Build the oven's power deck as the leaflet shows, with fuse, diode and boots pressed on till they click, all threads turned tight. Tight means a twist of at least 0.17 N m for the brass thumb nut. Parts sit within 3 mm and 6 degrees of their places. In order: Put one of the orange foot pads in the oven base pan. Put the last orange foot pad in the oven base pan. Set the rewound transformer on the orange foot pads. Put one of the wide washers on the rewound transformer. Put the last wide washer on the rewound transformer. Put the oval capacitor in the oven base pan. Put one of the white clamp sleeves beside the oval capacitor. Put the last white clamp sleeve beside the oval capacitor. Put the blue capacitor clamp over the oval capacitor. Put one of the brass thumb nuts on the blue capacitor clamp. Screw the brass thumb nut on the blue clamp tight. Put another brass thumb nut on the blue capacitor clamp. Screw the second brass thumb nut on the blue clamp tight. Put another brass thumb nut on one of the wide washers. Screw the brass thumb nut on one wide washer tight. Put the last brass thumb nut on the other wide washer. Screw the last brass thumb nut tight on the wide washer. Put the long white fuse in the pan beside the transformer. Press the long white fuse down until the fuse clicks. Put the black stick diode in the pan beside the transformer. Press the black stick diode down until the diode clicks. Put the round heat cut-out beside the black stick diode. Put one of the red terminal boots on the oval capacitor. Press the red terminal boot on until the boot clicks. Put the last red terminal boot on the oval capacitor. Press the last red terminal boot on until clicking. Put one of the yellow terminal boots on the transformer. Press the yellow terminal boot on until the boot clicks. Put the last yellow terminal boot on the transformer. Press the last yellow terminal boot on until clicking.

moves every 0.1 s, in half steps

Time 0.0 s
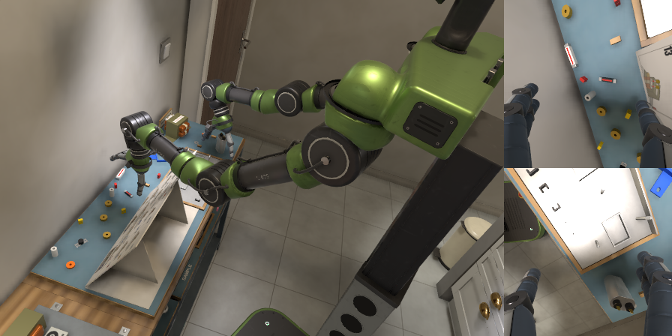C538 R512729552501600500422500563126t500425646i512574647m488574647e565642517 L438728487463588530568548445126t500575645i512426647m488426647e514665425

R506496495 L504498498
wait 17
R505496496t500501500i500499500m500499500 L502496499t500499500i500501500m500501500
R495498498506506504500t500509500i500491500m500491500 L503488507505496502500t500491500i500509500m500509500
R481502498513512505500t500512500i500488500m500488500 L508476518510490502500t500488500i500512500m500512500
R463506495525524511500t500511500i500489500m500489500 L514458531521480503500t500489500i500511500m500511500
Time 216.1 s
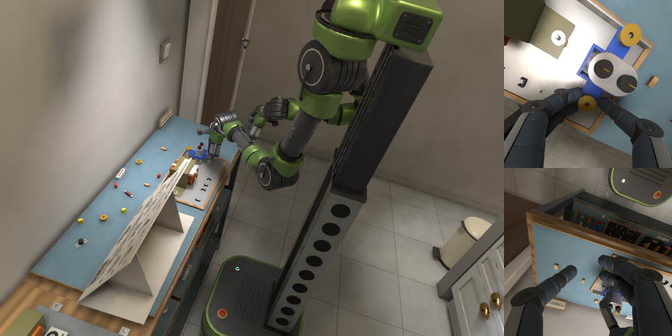C538 R541725576467594509515514402028t500476645i512522646m488522647e646657553 L505742552489599503480495598023t500522645i512485647m488480647e556675459

Lt500485495i500511495m500513496
Lt500471486i500522489m500524490
Lt500464478i500530483m500530485
L500498500t500469481i500528485m500525487
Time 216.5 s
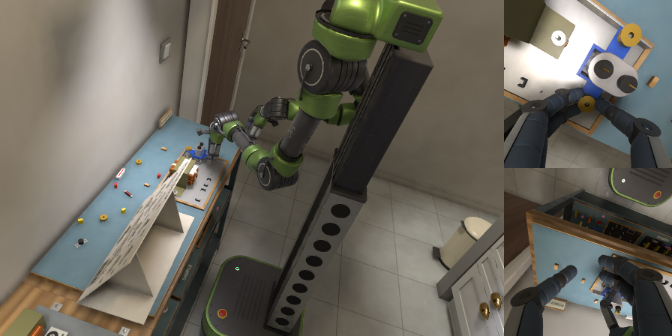C538 R541725576467594509515514402028t500476645i512522646m488522647e646657553 L505742552489599502480496598013t500516643i512486646m488485645e556675459

L500498500502500500500t500474486i500525487m500522490
L500498500502504500500t500477489i500523489m500519492
L500498498500528500500
L502498498496554502500t500475488i500525488m500521491
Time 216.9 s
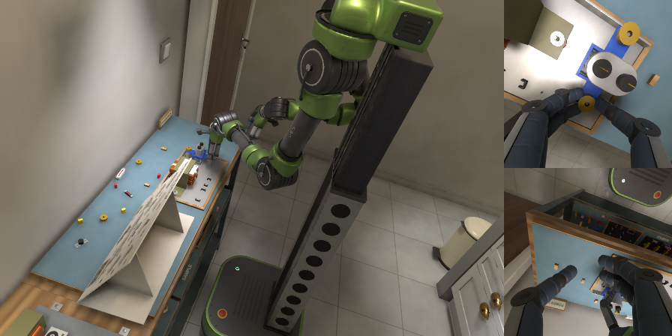C538 R541725576467594509515514402028t500476645i512522646m488522647e646657553 L505742552490599502486496599013t500516643i512486646m488486645e555675459

L502498500494568502500t500472484i500527486m500523489
L500498500496568504500t500468481i500530484m500525488
L498498500498550502500t500467479i500533482m500525487
Lt500468480i500534481
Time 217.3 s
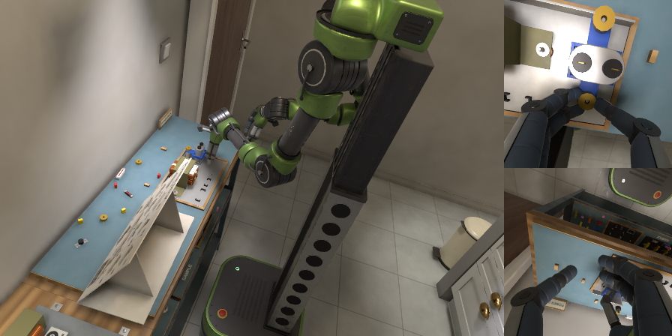C538 R541725576467594509515514402028t500476645i512522646m488522647e646657553 L506742552490599502517500599012t500515643i512484647m488489645e553674461

Lm500522488
hold
Li500535480m500520489
hold
Lt500475487i500528486m500516493
Lt500491497i500510497m500506498
Lt500501500i500499500m500499500
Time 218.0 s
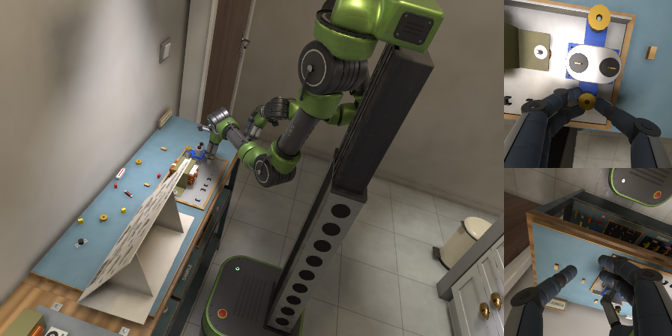C538 R541725576467594509515514402028t500476645i512522646m488522647e646657553 L506742552490599502520500598012t500516643i512484647m488489645e553674461

Lt500502500i500498500m500498500
Lt500503500i500496500m500498500
Lt500503500i500496500m500497500
Lt500510501i500490499m500487501
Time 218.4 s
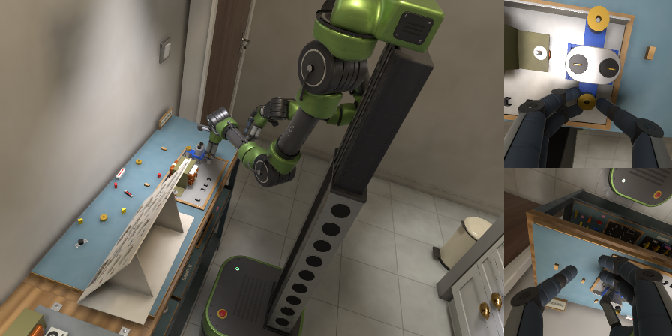C538 R541725576467594509515514402028t500476645i512522646m488522647e646657553 L506742552490599503521499598019t500519643i512480647m488486645e553674461

Li500492499m500484501
L498500498500502500500t500506501m500484501
Lt500502501i500498500m500493501
Lm500500501
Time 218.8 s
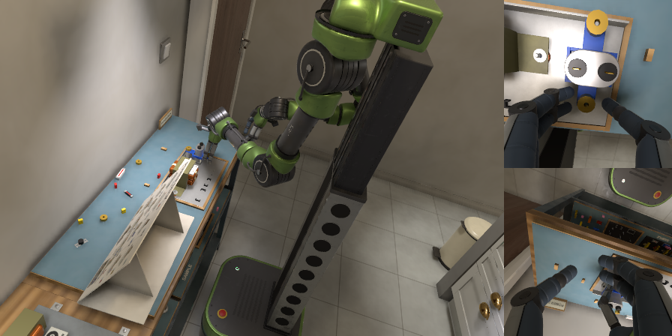C538 R541725576467594509515514402028t500476645i512522646m488522647e646657553 L505742553490599503521499598039t500527644i512473646m488470646e553674461

hold
hold
hold
hold
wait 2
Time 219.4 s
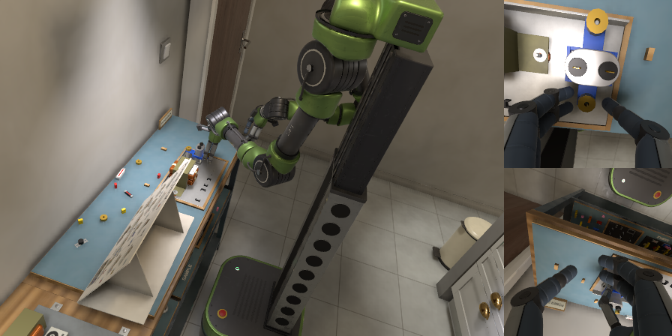C538 R541725576467594509515514402028t500476645i512522646m488522647e646657553 L505742553490599503521499598038t500528645i512473647m488473647e553674461

hold
L502500496
hold
Lt500501501
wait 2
L500498498502474500500t500499500i500501500m500501500
L500498498506450500500t500488497i500509498m500509498
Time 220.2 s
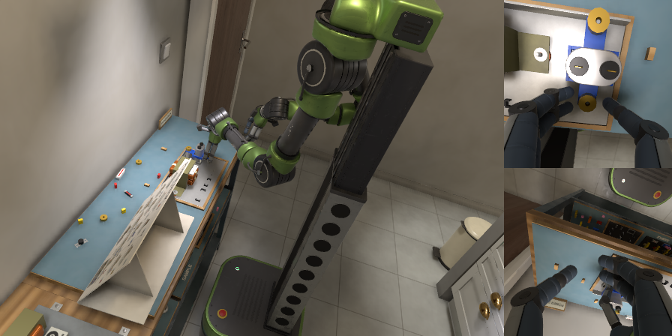C538 R541725576467594509515514402028t500476645i512522646m488522647e646657553 L505742552490599503520499598039t500528646i512473647m488473647e553674461

L500498498508436498500t500496500i500503500m500504500
L500498500508438498500t500492498i500506499m500506499
L500498500506456500500t500482493i500514496m500515496
Lt500496501i500504501m500504501
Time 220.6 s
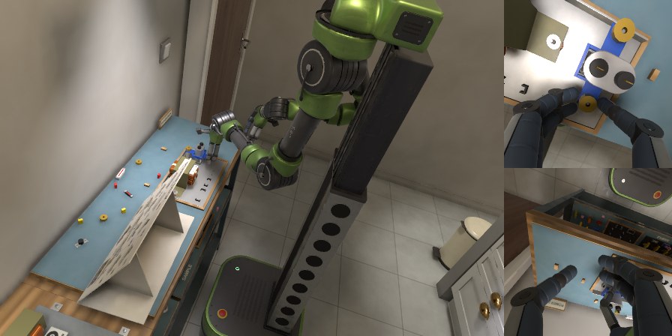C538 R541725576467594509515514402028t500476645i512522646m488522647e646657553 L505742552490599503488496599020t500518644i512481645m488481645e555675459

Lt500505502i500502501m500502501
Lt500496499i500502500m500504499
Lt500479490i500515494m500517493
Lt500467480i500524488m500525487
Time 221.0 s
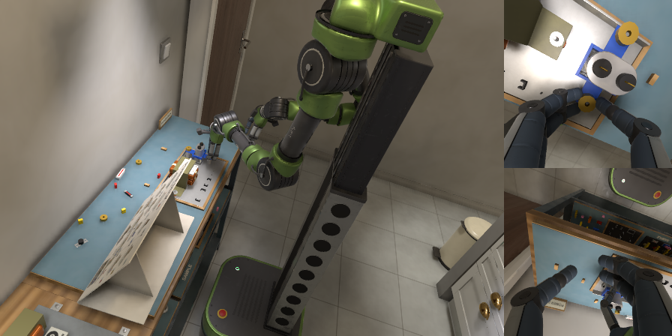C538 R541725576467594509515514402028t500476645i512522646m488522647e646657553 L505742552489599503484495599015t500517644i512485645m488484645e556675458

Lt500474486i500518492m500520491
L500498498500504500500t500473485i500519491m500523489
L500498496498528500500t500470483i500522490m500527488
L500498496496552502500t500468481i500524488m500528486
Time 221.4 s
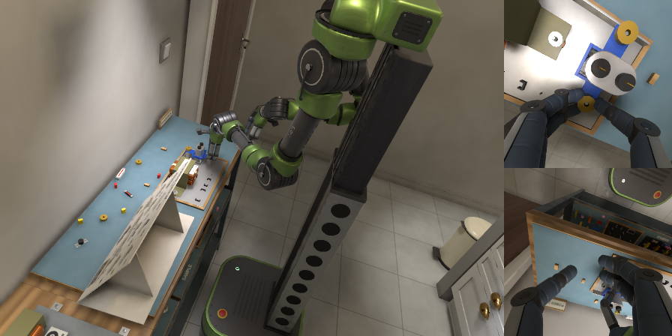C538 R541725576467594509515514402028t500476645i512522646m488522647e646657553 L505742552490599503486496599013t500515643i512487644m488485645e555675459

L500498496494568502500t500467480i500525488m500529486
L500496498494568504500i500525487
L498496498496552504500i500527487m500527486
hold
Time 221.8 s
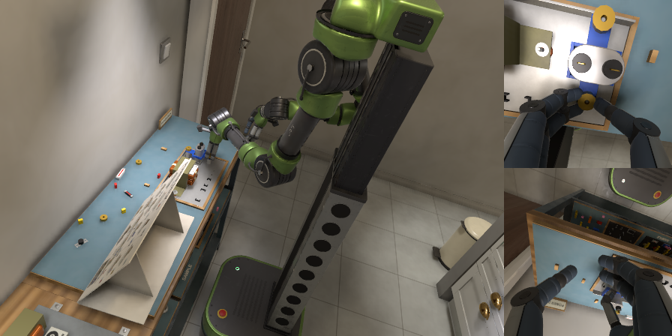C538 R541725576467594509515514402028t500476645i512522646m488522647e646657553 L506742552490600502515499599012t500515643i512485645m488488645e553674461

Li500528486m500524487
hold
L494496498502504502500i500529485
hold
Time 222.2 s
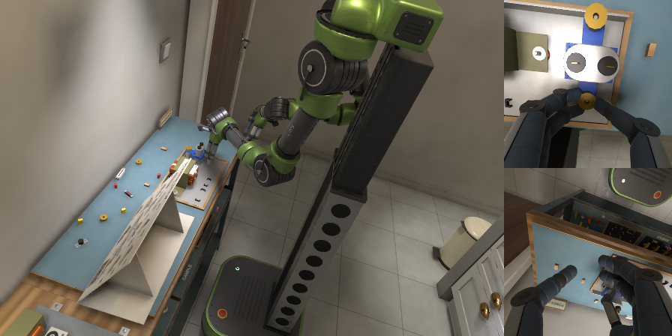C538 R541725576467594509515514402028t500476645i512522646m488522647e646657553 L506742552490600502524500597011t500515643i512485645m488489645e553674461

hold
Lt500474486i500523489m500517491
Lt500491496i500508497m500506497
Lt500501500i500499500m500499500
Lt500502500i500498500m500498500
L494498500t500503500i500497500m500496500
Lt500503500i500496500m500495500
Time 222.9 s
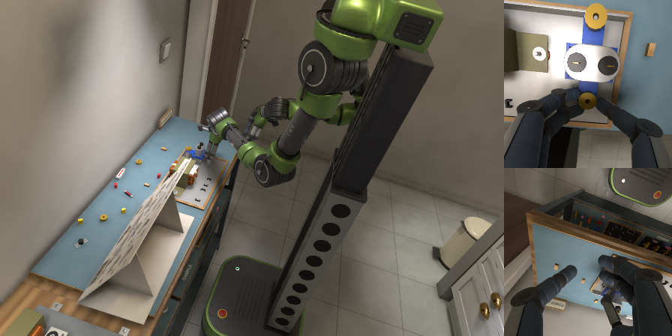C538 R541725576467594509515514402028t500476645i512522646m488522647e646657553 L506742552490599503524500597016t500518643i512482646m488488645e553674461

Lt500509501i500491500m500485501
Lt500509502i500492501m500481502
Lt500506502m500482502
Lm500494501
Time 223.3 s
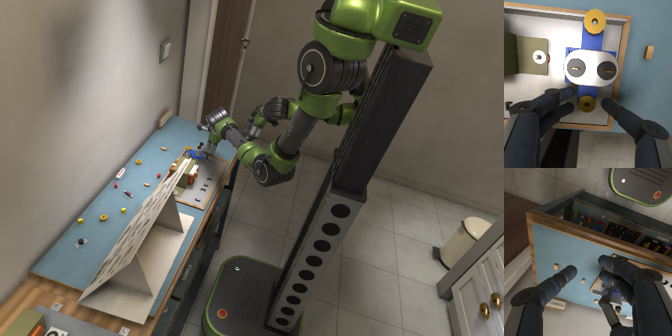C538 R541725576467594509515514402028t500476645i512522646m488522647e646657553 L505742552489599503525500597037t500527645i512474646m488472646e553674461

L502498498500496500500t500497500i500504500m500503500
L502498496502472500500t500496500i500504500m500505500
L500498496506446498500m500505500
L498500498508432498500m500505500
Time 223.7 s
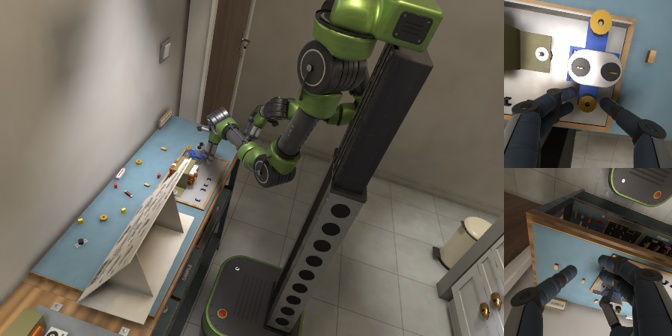C538 R541725576467594509515514402028t500476645i512522646m488522647e646657553 L505742552490599502514499599032t500524645i512477646m488474646e554675460

L498498500508434498500t500496499i500504499m500503499
L500498500506452500500t500483494i500514496m500513497
Lt500496500i500504500m500504500
Lt500501501i500502501m500503501
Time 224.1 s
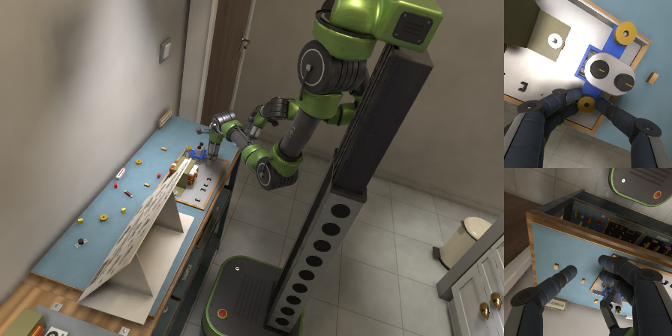C538 R541725576467594509515514402028t500476645i512522646m488522647e646657553 L505741552490599503486496599018t500517643i512484645m488481645e555675459

Lt500501501m500499501
Lt500484493i500512496m500512496
Lt500469483i500524489m500524489
Lt500465477i500528485m500528486
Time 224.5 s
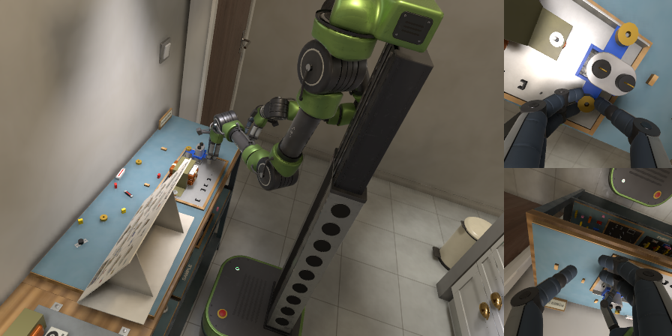C538 R541725576467594509515514402028t500476645i512522646m488522647e646657553 L505742552489599503483495598014t500516643i512487645m488484645e555675459

Lt500466479i500525487
Li500525487m500528486
L500498496502506500500
L500498496498528502500
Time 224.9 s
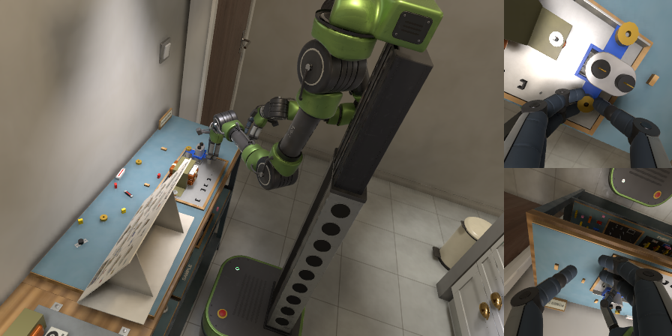C538 R541725576467594509515514402028t500476645i512522646m488522647e646657553 L505742553490599502483496599012t500515643i512487645m488484645e555675459

L502498496496554502500
L502498496494568504500
L500498498496570504500
L498498496498552504500
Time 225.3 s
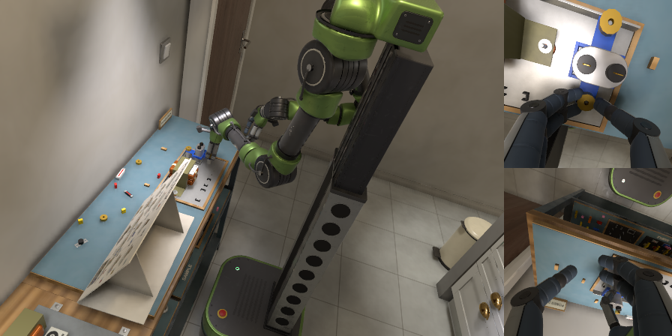C538 R541725576467594509515514402028t500476645i512522646m488522647e646657553 L506742553491600502506499600013t500515643i512485645m488485645e554675461

Li500529485m500525487
L494496498500516502500
Lm500522489
hold
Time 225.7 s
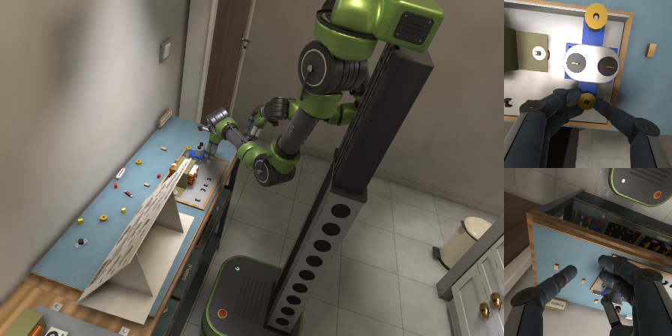C538 R541725576467594509515514402028t500476645i512522646m488522647e646657553 L506742552491600502523500597012t500515643i512484645m488488645e553674462

hold
Lt500474486i500523489m500517492
Lt500491496i500509497m500506497
Lt500501500i500499500m500499500
Lt500502500i500498500m500498500
L494498498502502502500t500503500i500497500m500497500
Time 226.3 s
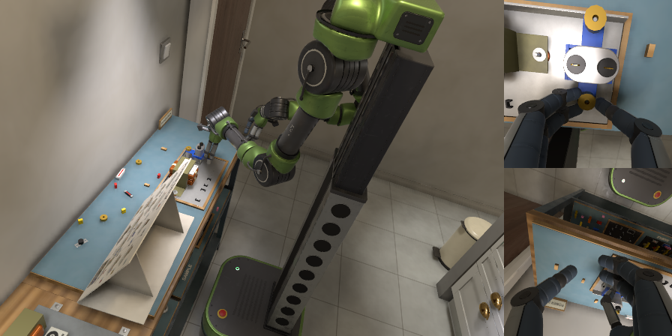C538 R541725576467594509515514402028t500476645i512522646m488522647e646657553 L506742552490599502524500597016t500518643i512483646m488486645e553674462

Lt500503500i500496500m500496500
Lt500509501i500492500m500488501
Lt500511502i500493501m500486502
Lt500508502i500494501m500489502
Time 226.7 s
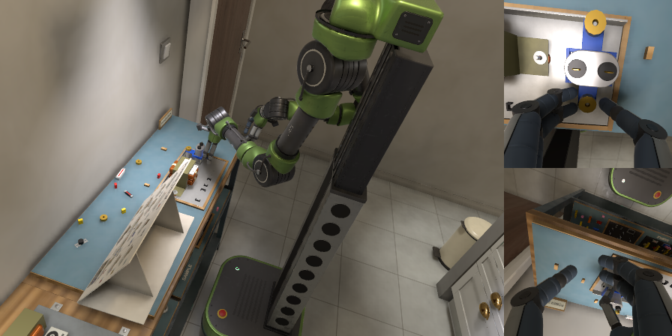C538 R541725576467594509515514402028t500476645i512522646m488522647e646657553 L505741552490599503525500597032t500526644i512476646m488477646e553674461

Lt500502501m500496501
L502500498500496500500t500497500i500503500m500504500
L502500498502476500500t500495500
L500498498504456498500t500497499i500503499m500503499
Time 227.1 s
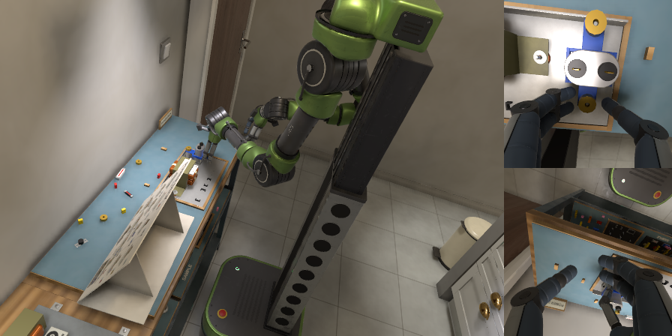C538 R541725576467594509515514402028t500476645i512522646m488522647e646657553 L505742552490599503522500598034t500526645i512476647m488475647e553674461

L500498498506444498500t500484495i500513496m500512496
L498498498508444498500t500496500i500505500m500505500
L500498498506460500500t500498501
Lt500506502i500501502m500496502
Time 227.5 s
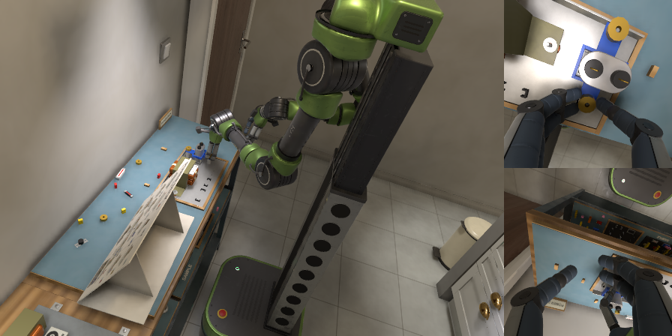C538 R541725576467594509515514402028t500476645i512522646m488522647e646657553 L505742552490599503494497600021t500520644i512483646m488481646e555675459

Li500503501
Li500504500
L500500500i500505500m500499500
Li500505500
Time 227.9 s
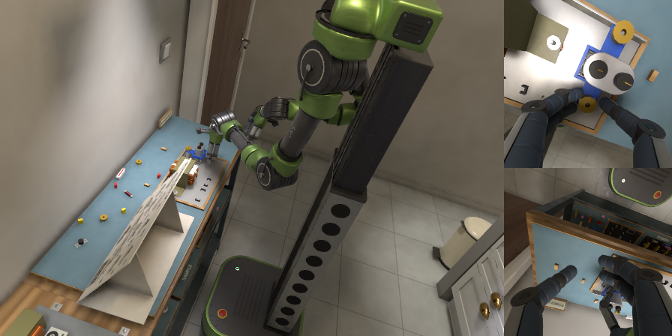C538 R541725576467594509515514402028t500476645i512522646m488522647e646657553 L505741552489599503490496599025t500524645i512486646m488478647e555675459

Li500505500
Lt500493498i500506498m500506498
Lt500477491i500517492m500518494
Lt500466481i500528484m500528487
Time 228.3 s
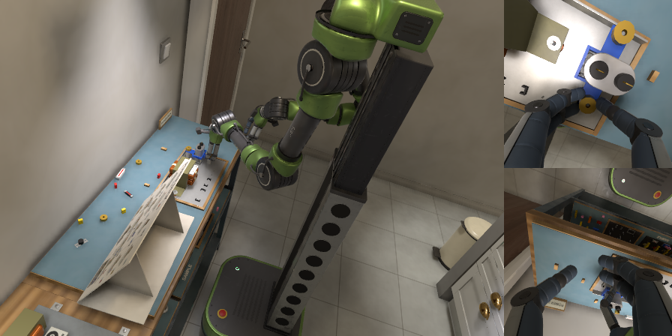C538 R541725576467594509515514402028t500476645i512522646m488522647e646657553 L505742552489599503490496599016t500518643i512488647m488482645e555675459

Lt500467480i500530482m500528487
Lt500471485i500528485m500526489
Lt500477489i500524487m500522491
L502498500502504500500t500474487i500527486m500524490
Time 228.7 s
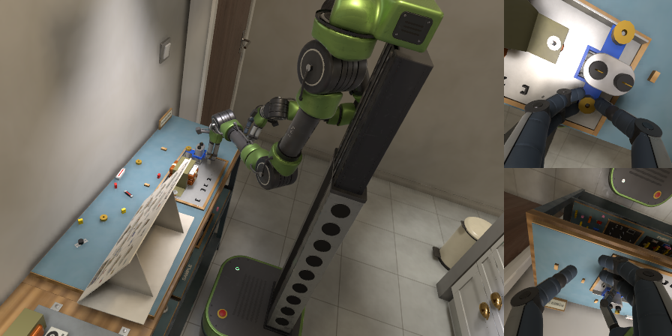C538 R541725576467594509515514402028t500476645i512522646m488522647e646657553 L505742552490599502490497599015t500517643i512488647m488482646e555675459

L502498500500528502500t500471484i500530484m500527488
L504498500498554502500t500468481i500532481m500530485
L504498500496568502500
L504498500496568502500m500529486
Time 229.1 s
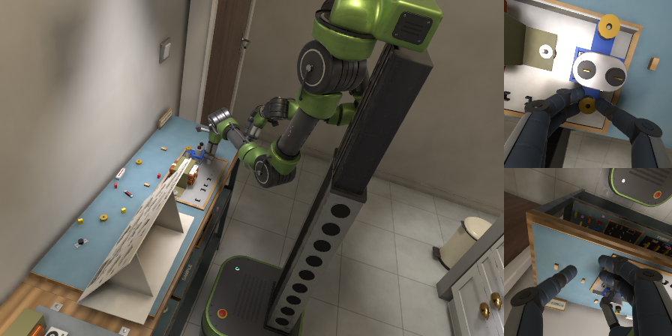C538 R541725576467594509515514402028t500476645i512522646m488522647e646657553 L505742552489599501514500599014t500517643i512487647m488484645e553674461

L504498500498550500500i500533480m500527486
hold
L506498498502516500500i500536479m500526487
hold
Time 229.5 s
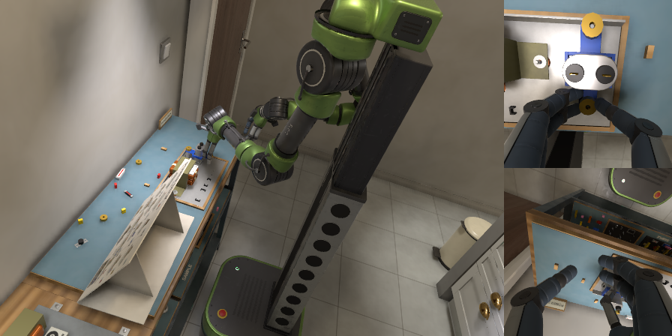C538 R541725576467594509515514402028t500476645i512522646m488522647e646657553 L504742552490599502529501596015t500517643i512485648m488485645e552674463

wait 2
Lt500475487i500529485m500519491
Lt500491497i500510496m500507498
Lt500501500i500499500m500499500
Lt500502500i500498500m500498500
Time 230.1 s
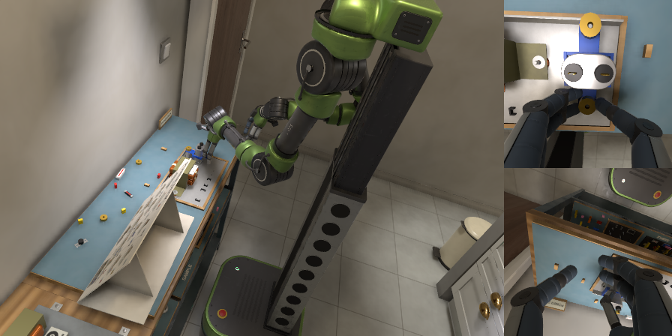C538 R541725576467594509515514402028t500476645i512522646m488522647e646657553 L504742552489599502530501595017t500517643i512484648m488484646e552674462

Lt500503500i500497500m500497500
Lt500503500i500497500
L502500498
Lt500502501i500494499m500498500
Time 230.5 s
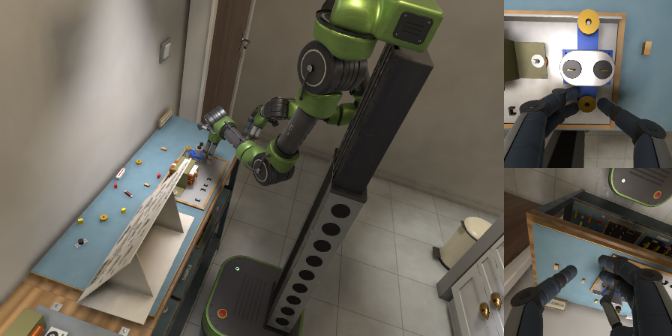C538 R541725576467594509515514402028t500476645i512522646m488522647e646657553 L505741552489599503531501595023t500521643i512481648m488481646e552674462

L500500498500496500500i500495499m500498501
L500498498502474498500t500501502i500497499m500497501
L500498498506448498500
L502498498508434498500t500501501
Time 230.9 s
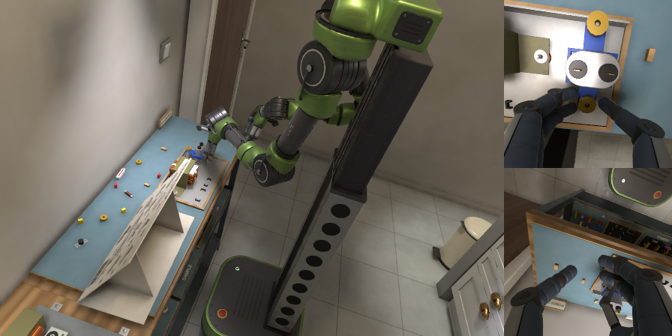C538 R541725576467594509515514402028t500476645i512522646m488522647e646657553 L505742552490599502517499599028t500523645i512477647m488478646e553674462

L502498498508436500500t500498500i500506499m500504500
L502498498506454500500t500496500m500505500
hold
Lt500496500i500505500m500505500
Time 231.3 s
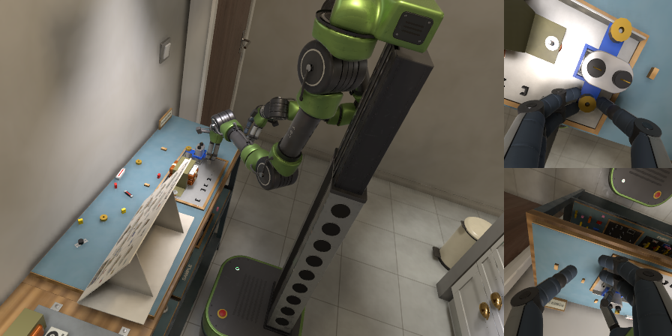C538 R541725576467594509515514402028t500476645i512522646m488522647e646657553 L505741552490599503493496600020t500519645i512482646m488482647e555675459

Lt500496500i500504500m500501500
Lt500501500i500504500m500500499
Lt500501500i500505500m500500499
Li500502500
Lt500487496i500508497m500510497
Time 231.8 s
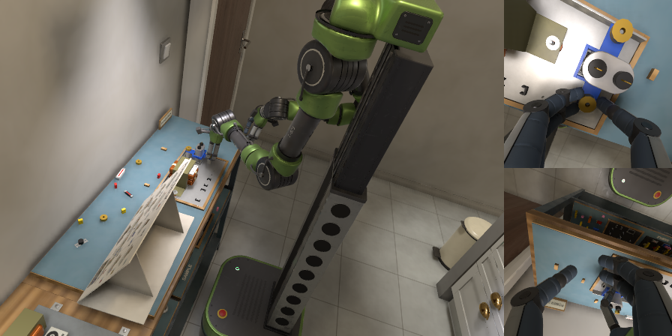C538 R541725576467594509515514402028t500476645i512522646m488522647e646657553 L505742552489599503492496600018t500519645i512486647m488482646e555675459

Lt500479492i500514494m500516495
Lt500479491i500515493m500518494
Lt500476488i500518491m500521491
L500500500500504500500t500473485i500521489m500524489
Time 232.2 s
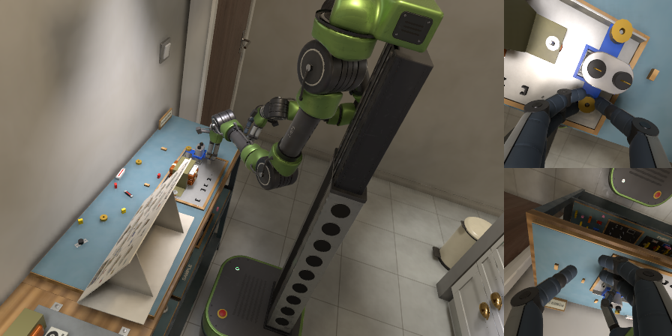C538 R541725576467594509515514402028t500476645i512522646m488522647e646657553 L505742552489599502492497600014t500516645i512489645m488482647e555675459

L502500498498528500500t500472484m500527487
L502500498496552502500t500474486i500517492m500526488
L504498498494568502500t500473485i500519491m500527487
L504500498496568502500t500470482i500521489m500529486
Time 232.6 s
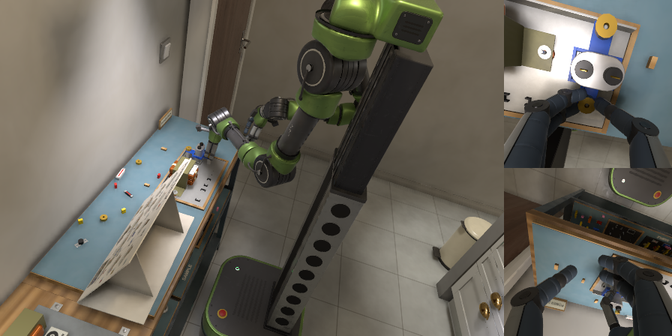C538 R541725576467594509515514402028t500476645i512522646m488522647e646657553 L505742553489599502516500599011t500515644i512492644m488483646e553674461

L506500498498550502500t500467479i500523487m500531484
Lt500466478i500518490m500533482
L508498494500514500500i500516492m500533483
Lt500469480i500509495
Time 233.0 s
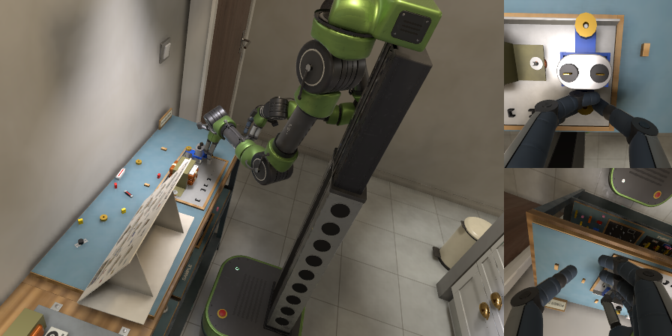C538 R541725576467594509515514402028t500476645i512522646m488522647e646657553 L505742553489599503532501595002t500513643i512506637m488482646e552674463

hold
hold
L504500494t500476486i500504497m500527488
L502500494500500500500t500491496i500501499m500510497
L500500494t500501500i500499500m500499500
